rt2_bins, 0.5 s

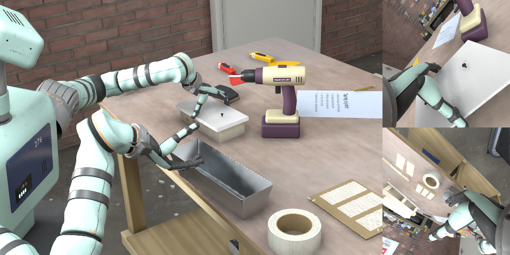R 490 8 286, 76 64 11, -4 22 -97, 78, tips 13 -6 104, 18 85 105, 4 85 105. L 358 622 49, 0 0 -100, -64 -77 0, 81, tips 12 27 92, 17 -105 94, 3 -105 95. Camera 776 -922 823, -27 85 -46, 96 26 -7

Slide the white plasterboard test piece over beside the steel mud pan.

0 128 127 128 128 128 128 6 128 128 128 128 128 128 128 128 128 148 70 128 128 128 128 0 128 129 127 128 128 128 128 129 129
